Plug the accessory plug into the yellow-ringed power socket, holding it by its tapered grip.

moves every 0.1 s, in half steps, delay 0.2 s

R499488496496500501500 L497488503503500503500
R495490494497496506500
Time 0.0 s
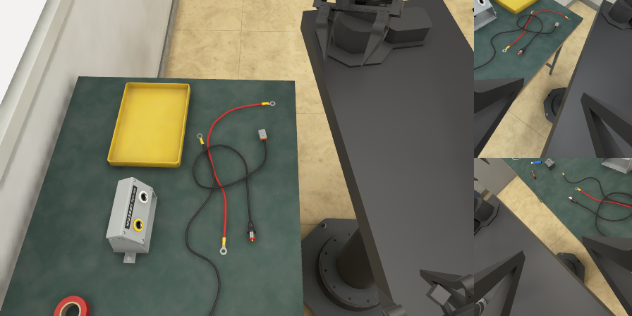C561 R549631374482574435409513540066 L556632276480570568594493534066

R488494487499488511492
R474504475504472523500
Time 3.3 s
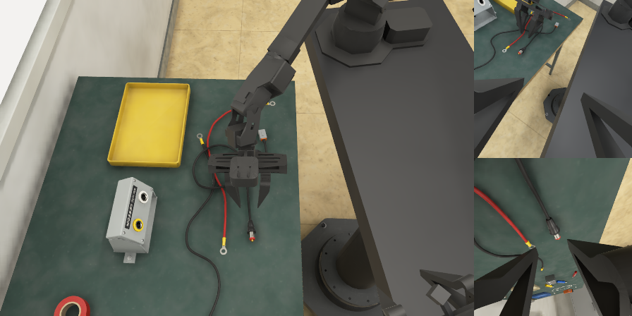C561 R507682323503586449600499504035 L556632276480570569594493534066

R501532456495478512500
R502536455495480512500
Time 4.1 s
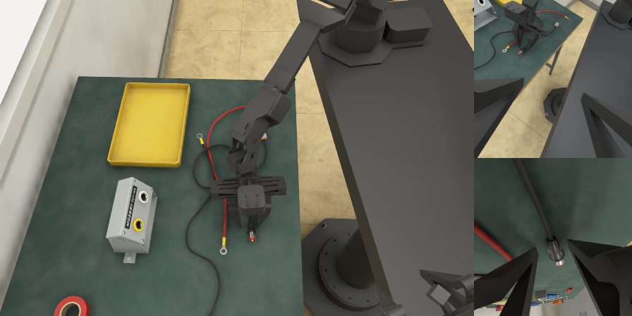C561 R508697317504587451599504516035 L556632276480570569594493534066

hold
R501486483494498503465
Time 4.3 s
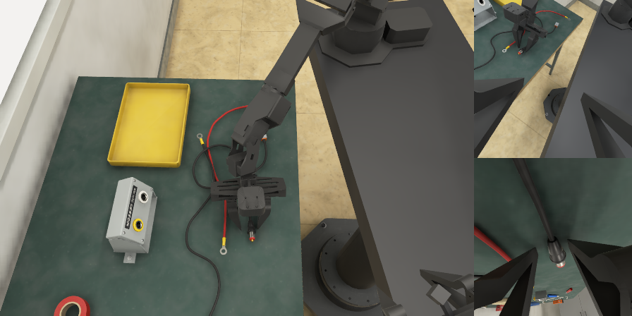C561 R508696316504587451599505516035 L556632276480570569594493534066

hold
hold
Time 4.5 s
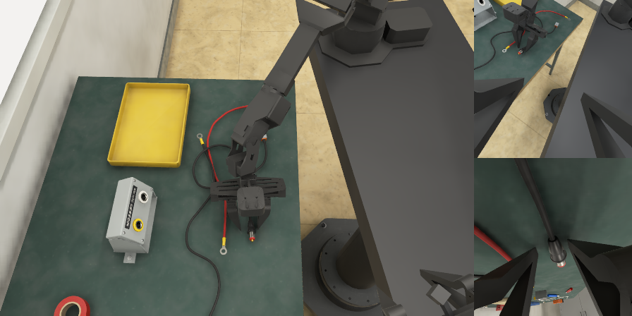C561 R508697316504587451599504516027 L556632276480570569594493534066

hold
R495484488
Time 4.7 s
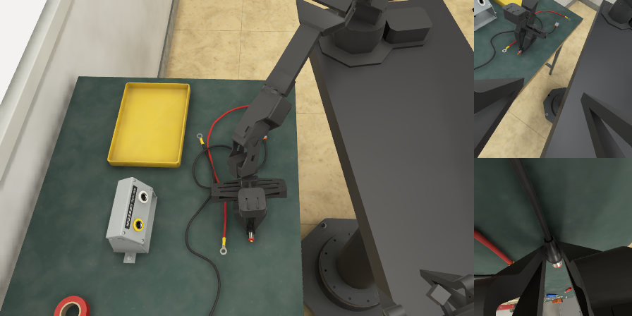C561 R508697316504587450599504516015 L556632276480570569594493534066

R494468487496502501500
R489448488494508500500
R482428486489530491500
R472410484480550483500
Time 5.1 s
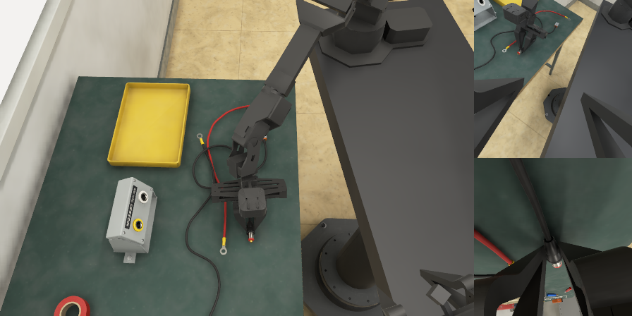C561 R508696316505587450599504516015 L556632276480570569594493534066

R463396482471566477500
R458398486469574471500
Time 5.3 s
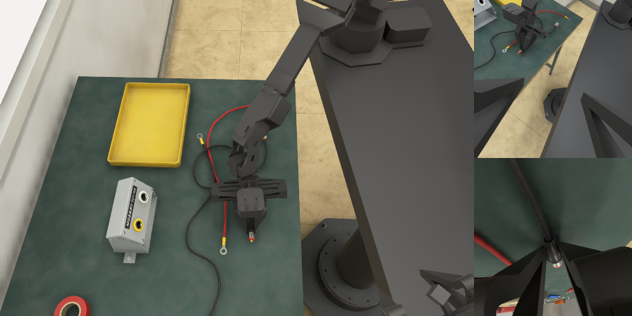C561 R508696316504587450600499508015 L556632276480570569594493534066

R454408491466576466500
R454414491465576464500
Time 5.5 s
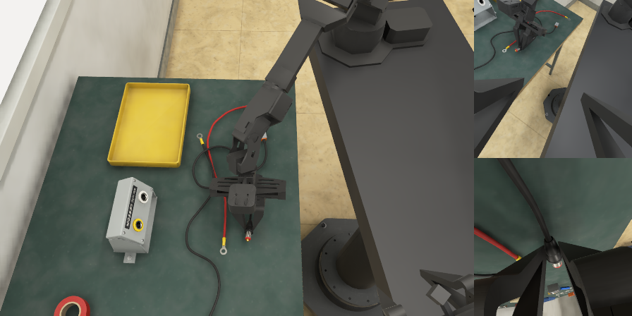C561 R507692315502584446600494495015 L556632276480570569594493534066

R451416490464574463500
R451416490462572461500
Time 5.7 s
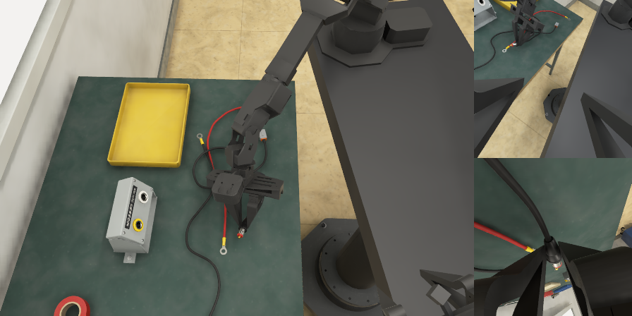C561 R504688314497580440593481470015 L556632276480570569594493534066

R448418490461570457500
R445418493459568454500
